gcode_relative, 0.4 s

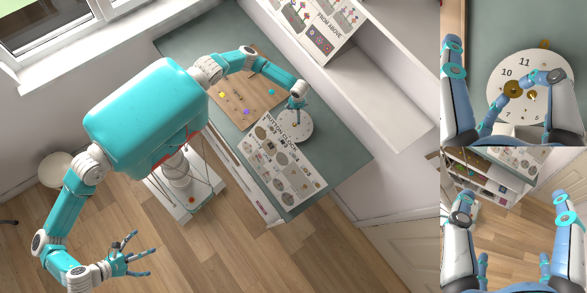R 356 -339 1234, 18 73 -66, 91 -38 -18, 126, tips 0 -73 123, 72 0 123, 0 72 123, -72 0 123. L 295 638 903, 9 13 -99, 60 79 16, 22, tips 0 19 111, 86 0 116, 0 -17 111, -86 0 117. Base. Camera 521 -137 2346, -22 22 -95, 68 73 1

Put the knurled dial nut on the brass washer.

T1 G91 G1 X0.3 Y0.0 Z-0.1
T2 G91 G1 X46.3 Y-42.5 Z-17.4 A-5.9 B4.3 C-13.8 S6.5
